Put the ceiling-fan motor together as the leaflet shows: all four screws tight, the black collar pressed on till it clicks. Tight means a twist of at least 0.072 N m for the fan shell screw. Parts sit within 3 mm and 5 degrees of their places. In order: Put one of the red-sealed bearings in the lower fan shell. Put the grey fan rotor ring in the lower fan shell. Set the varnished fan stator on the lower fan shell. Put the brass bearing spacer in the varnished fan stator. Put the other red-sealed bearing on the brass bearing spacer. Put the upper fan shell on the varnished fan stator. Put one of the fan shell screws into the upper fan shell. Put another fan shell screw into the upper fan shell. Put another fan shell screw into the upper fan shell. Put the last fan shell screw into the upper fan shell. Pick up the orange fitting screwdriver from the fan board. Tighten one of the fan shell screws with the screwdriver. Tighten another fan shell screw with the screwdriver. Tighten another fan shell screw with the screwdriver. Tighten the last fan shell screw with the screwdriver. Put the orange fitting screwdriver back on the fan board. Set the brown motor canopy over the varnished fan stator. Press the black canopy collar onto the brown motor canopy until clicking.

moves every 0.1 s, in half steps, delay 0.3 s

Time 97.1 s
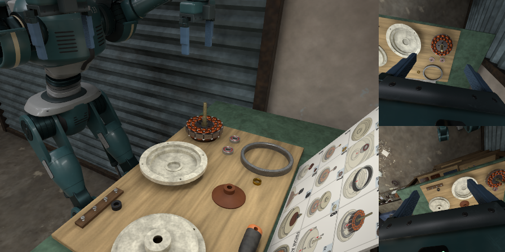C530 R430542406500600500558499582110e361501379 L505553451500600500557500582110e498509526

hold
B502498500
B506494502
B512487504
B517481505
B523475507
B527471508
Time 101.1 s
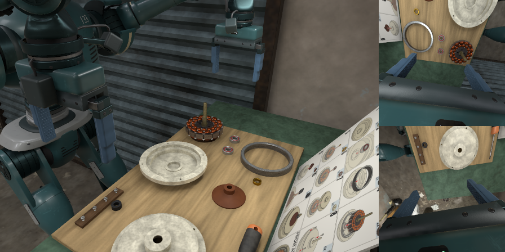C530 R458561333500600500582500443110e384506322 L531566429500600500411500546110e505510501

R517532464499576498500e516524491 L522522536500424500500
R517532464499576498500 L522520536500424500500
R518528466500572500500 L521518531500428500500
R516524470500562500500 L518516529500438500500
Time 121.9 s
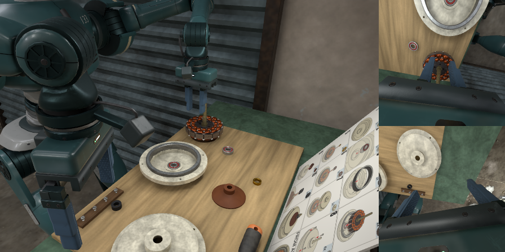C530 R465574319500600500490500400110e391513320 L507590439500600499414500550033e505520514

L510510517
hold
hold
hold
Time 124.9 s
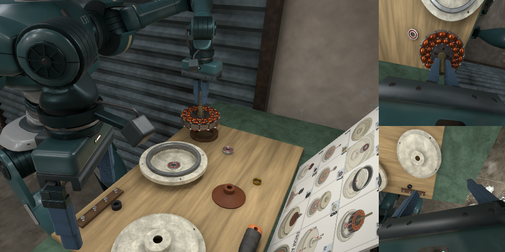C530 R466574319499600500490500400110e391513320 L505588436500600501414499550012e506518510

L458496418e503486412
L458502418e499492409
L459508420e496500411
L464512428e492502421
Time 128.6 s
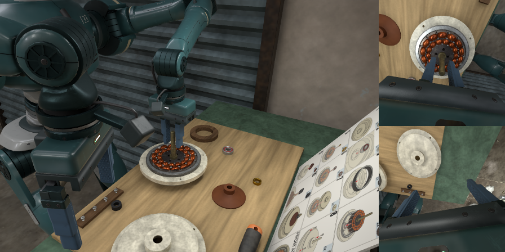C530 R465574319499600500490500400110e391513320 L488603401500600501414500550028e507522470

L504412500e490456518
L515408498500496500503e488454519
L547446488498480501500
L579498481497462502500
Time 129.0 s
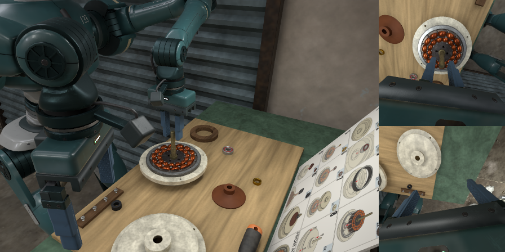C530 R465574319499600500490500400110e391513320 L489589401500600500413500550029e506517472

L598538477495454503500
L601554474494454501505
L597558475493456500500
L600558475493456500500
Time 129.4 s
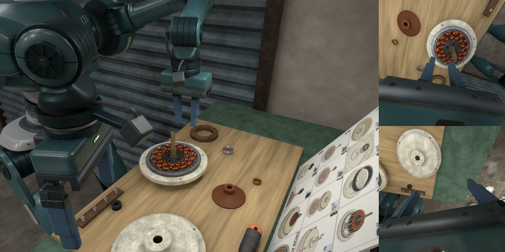C530 R465574319499600500490500400110e391513320 L505590397499600498403499526035e507517473

L600558475495456499500
L598560474495456499500
L598560474495454499500
L595558476495458499500
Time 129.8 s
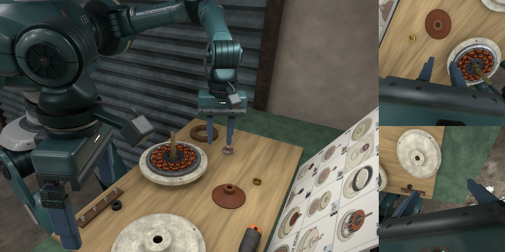C530 R465574319500600500490500400110e391513320 L523600393500600494400500499036e508527468

L573558482496468498500
L547554488496480498500
L522534494498490497500
hold
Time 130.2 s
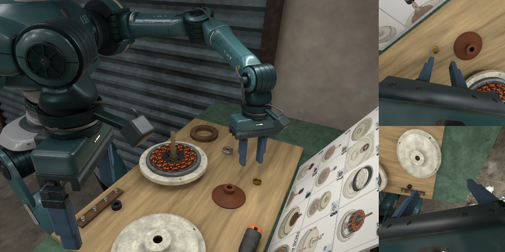C530 R465574319500600500490500400110e391513320 L542613388502600491405499469036e506539458

L501502497
hold
hold
L497518499
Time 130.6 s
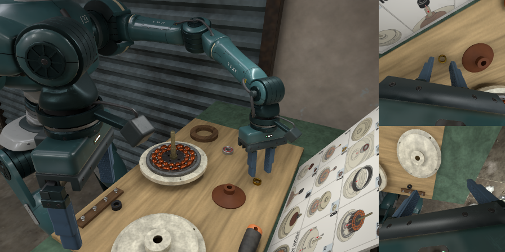C530 R465574319500600500490500400110e391513320 L544616388504599490406500466036e505542456

L496534498
L496538498
L499528498
hold
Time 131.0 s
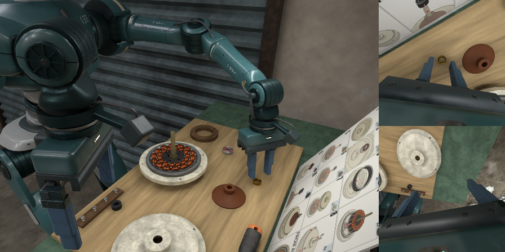C530 R465574319499600500490500400110e391513320 L543621387504599490406500466036e505545455

hold
L500500500
L500500500500500500464
hold
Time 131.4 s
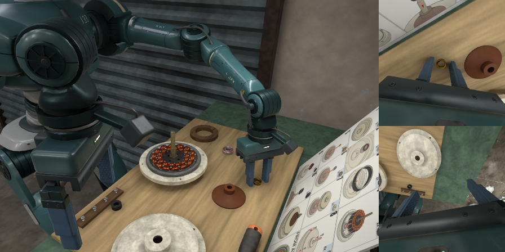C530 R465574319500600500490500400110e391513320 L543623387504599490406500466036e504547455

hold
L500500500
hold
hold
hold
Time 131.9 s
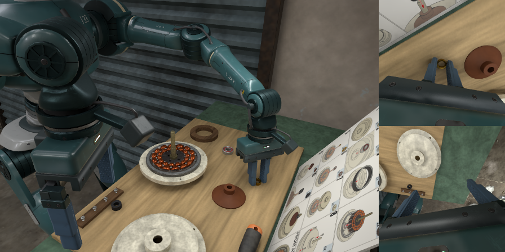C530 R465574319500600500490500400110e391513320 L543623387504599490406500466021e504547455

hold
L492476502
Re500500500 L481448504e513452525
L462426511e516430539
L441420514
L425420519
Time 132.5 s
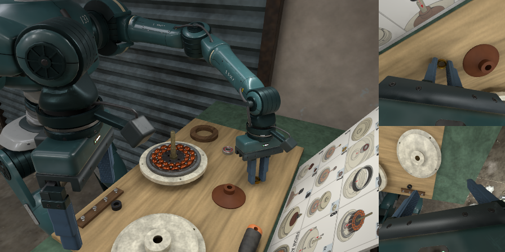C530 R465574319499600500490500400110e391513320 L541617388504599490406501466021e506542457

L417426521
L407442523
L398456524
L394466526
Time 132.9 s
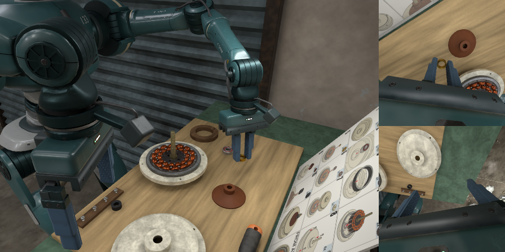C530 R465574319500600500490500400110e391513320 L525601392504599490406501466021e508527467

L394466526500500500500e491452524
L396462525e487450522
L402458523e485454514
L418458519e486464511
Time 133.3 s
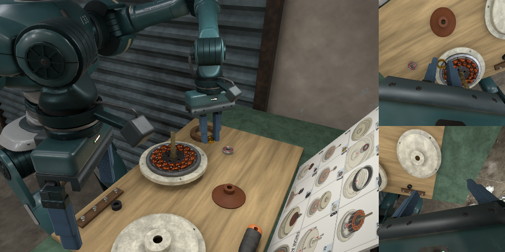C530 R465574319499600500490500400110e391513320 L504593397504599490406501466021e507517474

L437464515e488470507
L466480509e493484504
L488492503e498494501
hold
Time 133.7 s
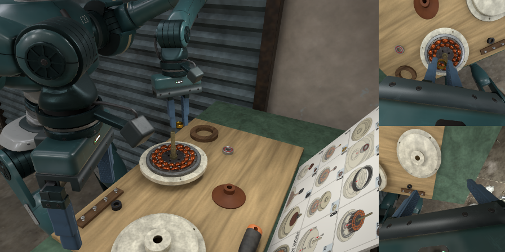C530 R465574319499600500490500400110e391513320 L488586401504599490406501466021e504509477

hold
L502516496
L503530493
L501536495
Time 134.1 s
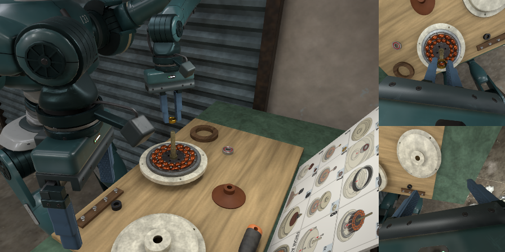C530 R465574319499600500490500400110e391513320 L488585401504599490406500466021e503508477

L501530497
L500524500
L501518502
L500510500
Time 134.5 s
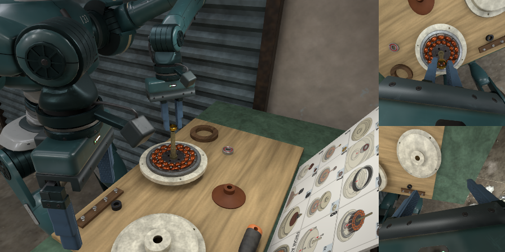C530 R465574319499600500490500400110e391513320 L488592401504599491406500466021e504511475

hold
hold
hold
L500520500
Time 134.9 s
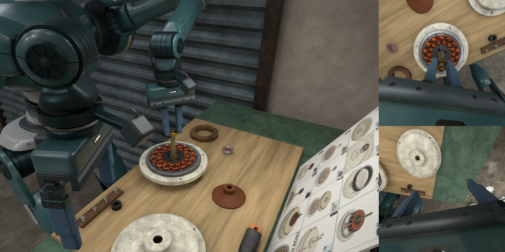C530 R465574319500600500490500400110e391513320 L488594401504599490406500466021e505512474

L500542500
L500556500
L500554500e503518486
L500550500
L500544500
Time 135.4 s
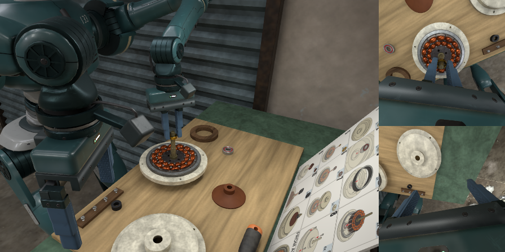C530 R465574319500600500490500400110e391513320 L488600401504599491406500466021e506515472

L501534497
L501524497
L501512497
hold
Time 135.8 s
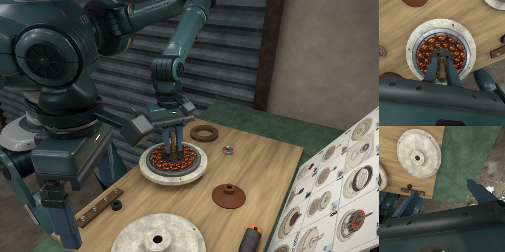C530 R465574319500600500490500400110e391513320 L488609401504599491406500466021e506519469

hold
L501504497498500501512
hold
hold
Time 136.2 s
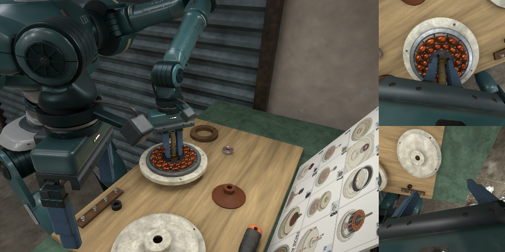C530 R465574319500600500490500400110e391513320 L488611401504599490406500466021e506520469

L500500500
L500494500
L500472500
L500444500
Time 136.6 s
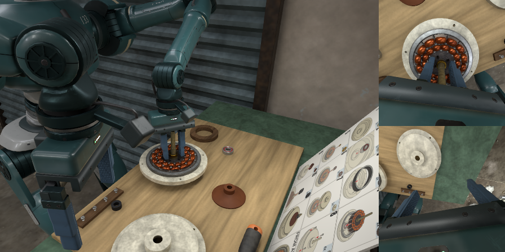C530 R465574319499600500490500400110e391513320 L488612400503599490406500466033e507520469

L501416502
L506402506502500499503
L530412519503500501500
L560438534504500502507
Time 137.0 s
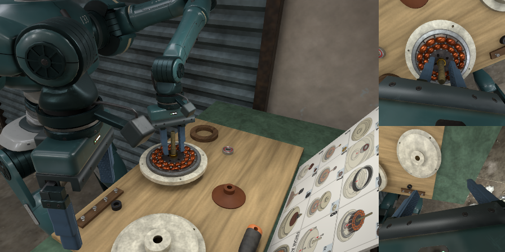C530 R465574319500600500490500400110e391513320 L488601401504599490406500466033e506515473

L584466547507500503500e506498561
L595486553507500503504e508508556
L596508555507500503500e510518548
L594524551507500503500
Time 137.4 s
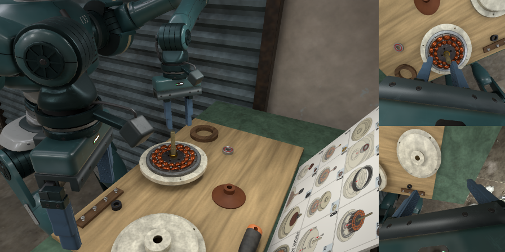C530 R465574319500600500490500400110e391513320 L496588405503600491406500466041e506511483

L582552547507500503500
L565576535505500501505
L552592529507500500500
L545592524505500501500
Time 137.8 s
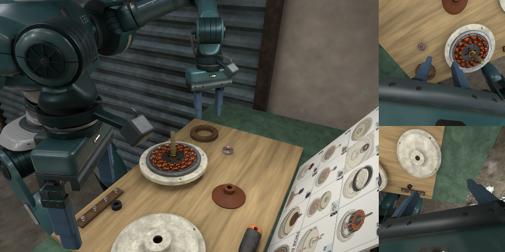C530 R465574319500600500490500400110e391513320 L516590416500600496406499466045e508517492

L532584518
L519568512503500501500
L507538503
hold
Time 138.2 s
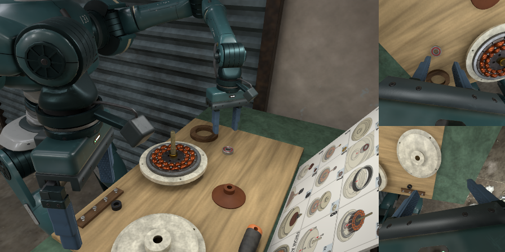C530 R465574319499600500490500400110e391513320 L527611423499600500406499466050e511527491

hold
hold
L501520502
L502538503
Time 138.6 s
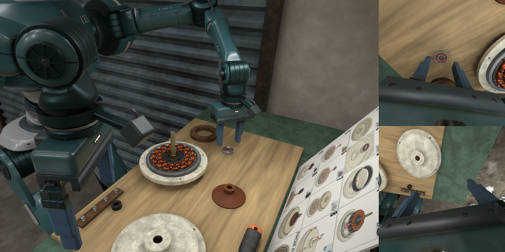C530 R465574319500600500490500400110e391513320 L528616423499600501406499466050e511530490

L502542503e501512490
L501530502e501508490
L500516500
L499506498
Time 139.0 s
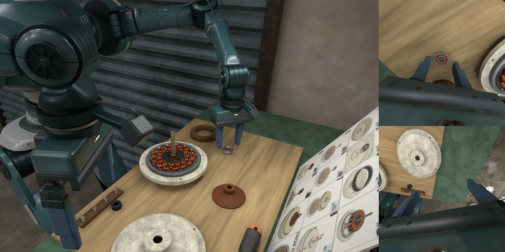C530 R465574319499600500490500400110e391513320 L528621424499600501406499466050e512532488

hold
L499498498500500500460
L500500500500500500460
L500500500500500500460
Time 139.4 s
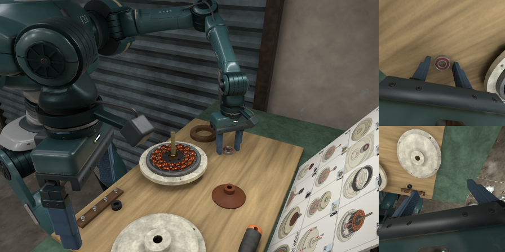C530 R465574319500600500490500400110e391513320 L529624424499600501406499466050e512533488

L500500500500500500463
hold
hold
hold
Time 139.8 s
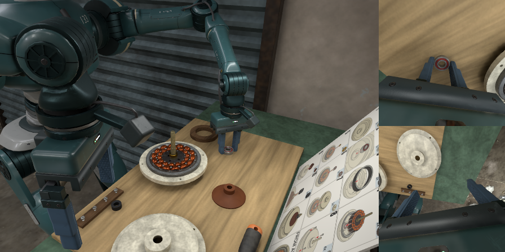C530 R465574319499600500490500400110e391513320 L528624424499600501406499466034e512533488

hold
L500476500
L500448500
L492422495
L480414491500500500500
L456420477
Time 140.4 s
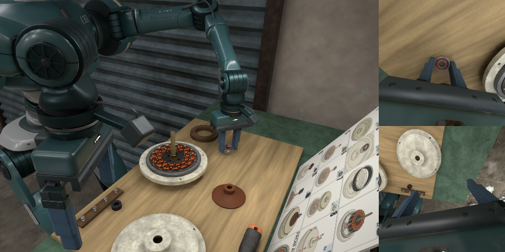C530 R465574319499600500490500400110e391513320 L529619423499600501406499466034e511530489

L435436465
L420450457
L419454455500500500500e487462463
L417454454
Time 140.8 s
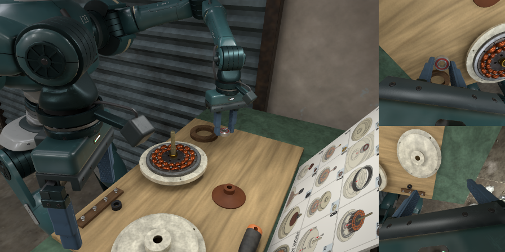C530 R465574319499600500490500400110e391513320 L520603419499600500406499466034e510522489

L418452453
L418454456
L422456458
L435464465
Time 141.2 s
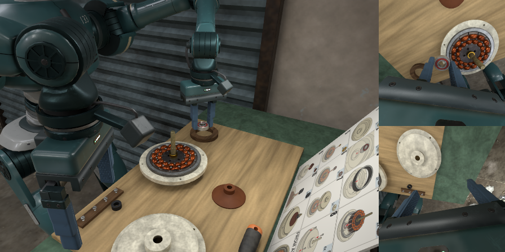C530 R465574319499600500490500400110e391513320 L503593410499600501406499466034e507514481

L448472471
L471484482
L490494494
hold
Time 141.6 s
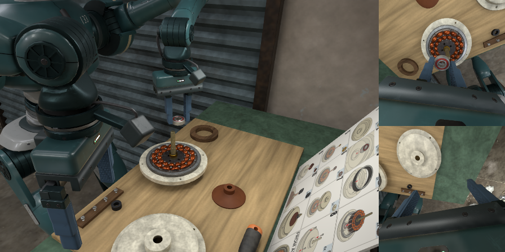C530 R465574319499600500490500400110e391513320 L489585402499600501406499466034e503509473

hold
hold
L502516499
L503532501
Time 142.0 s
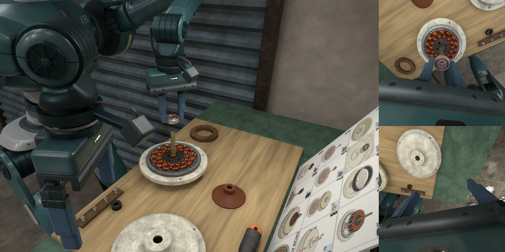C530 R465574319499600500490500400110e391513320 L488584401499600501406499466034e503509473

L501538502
L500532500
L500528500e500506493
L500526500
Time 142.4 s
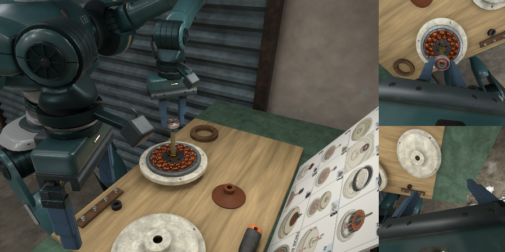C530 R465574319499600500490500400110e391513320 L488590401499600501406499466034e504511472

L500532500
L500542500
L500544500
L500540500
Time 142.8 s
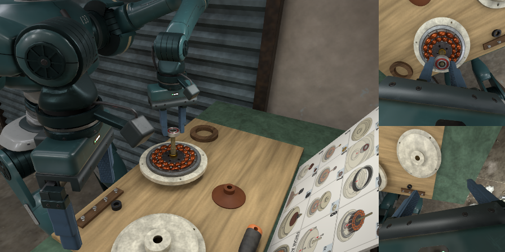C530 R465574319500600500490500400110e391513320 L488596401499600501406499466034e504513470

L500530500
L500522500
L500512500
hold
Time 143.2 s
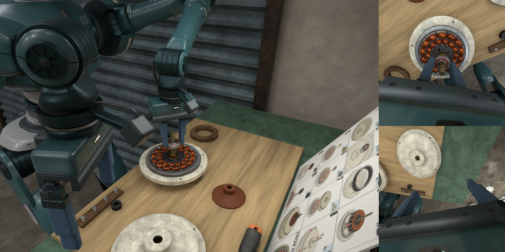C530 R465574319500600500490500400110e391513320 L488604401499600501406499466034e505518468

hold
hold
L502510499
L502518499
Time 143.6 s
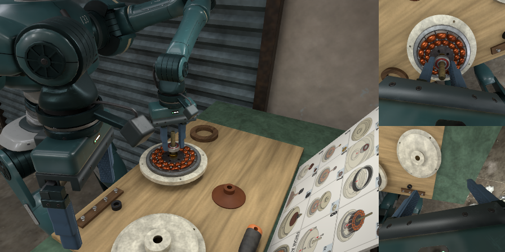C530 R465574319500600500490500400110e391513320 L488606402499600501406499466034e506519468

L501520497
L501514497
L501508497
hold
hold
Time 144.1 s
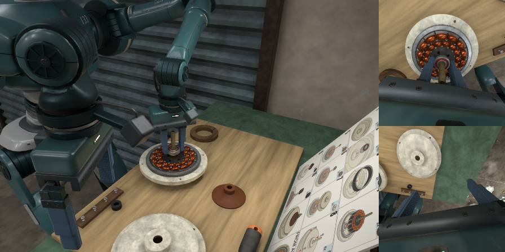C530 R465574319500600500490500400110e391513320 L488609402499600501406499466034e506520467

R513518511500482500491 L502504499500500500511
R526538524500462500477 L502498499
R537554534500446500500 L502474499
R542558540500438500474 L503442501
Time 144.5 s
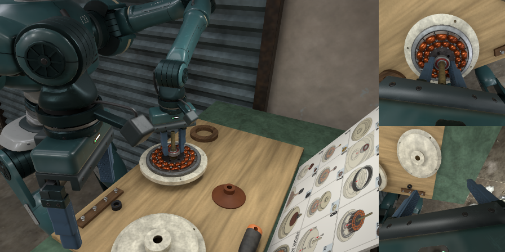C530 R467576320500600500499500400104e392513320 L488609402499600501406499466039e506520467

R545562543502432499500 L510414508
R546562542502432499487 L521400520e493450546
R546564542502432499500 L539400535e493452562
R542560540500438500500 L553410545500500500500
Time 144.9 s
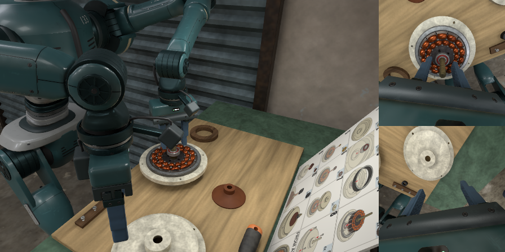C530 R475587327500600500537500407073e402518321 L489599402499600501406499466045e505516470

R530560531500454500500e540526513 L566426556
R518552519502470499500e526520508 L575440563
R509532507 L582460567
R503512501499496498500 L587478572
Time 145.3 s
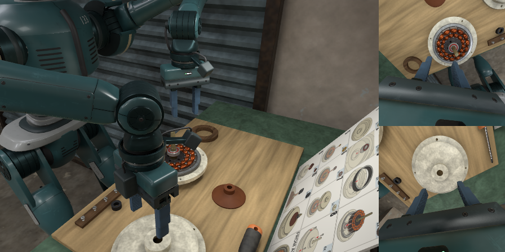C530 R483601336499600500574500433068e412525324 L502578412499600500406499466045e504508485

L591492574499500498500
L592498576
L588500573
L587500572502500499500e496514540
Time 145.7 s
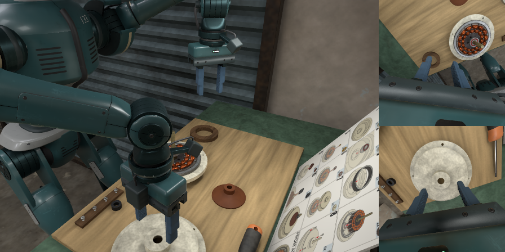C530 R484604336500600500577500436068e414526324 L520574427499600499406499466045e505510500

L576500562
L558500547
L533500527
L513500511
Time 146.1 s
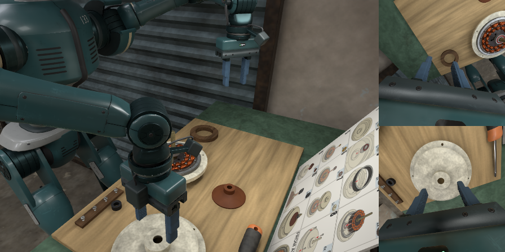C530 R484604336500600500576500436068e414527324 L535574440500600500406499466045e504514509

hold
hold
R499518503
R500538504
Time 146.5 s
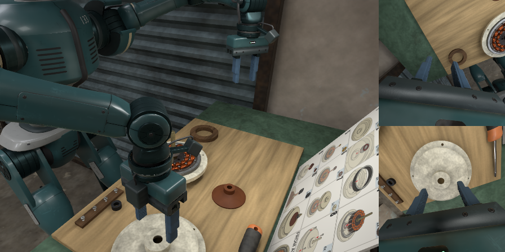C530 R484604336500600500576500436068e414526324 L540574444500600500406500466045e504515511

R501548506
R500546504
R499538503
R500528500
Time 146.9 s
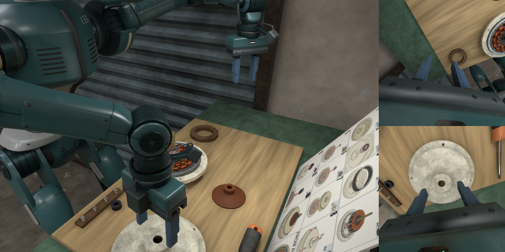C530 R484611337500600500576500436068e415529324 L540574443500600500406500466045e504515510

R500514500
hold
hold
R500500500500500500460
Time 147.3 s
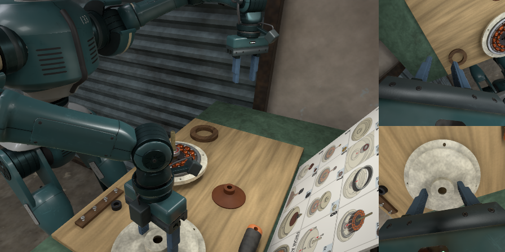C530 R484616337500600500576500436068e416533324 L540574443500600500406500466045e504515510

R500500500500500500460
R500500500500500500460
R500500500500500500460
R500500500501500502490
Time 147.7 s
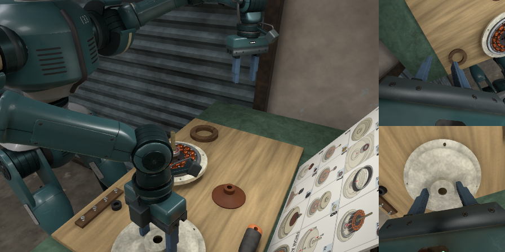C530 R484616337500600500576499436052e416533324 L540574443500600500406500466045e504515510

R500500500501500502490
R500500500500500500490
hold
hold
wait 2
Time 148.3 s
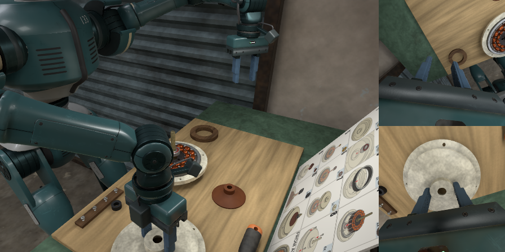C530 R484616337500600500577500436052e416533324 L540574443500600500406500466045e504515510

R500472507501502502500
R500444516501504502500
R506420529501508497500
R504412542499510498500e496450509
R505410548500510500500e502448515
R505416551500510500500e506452518
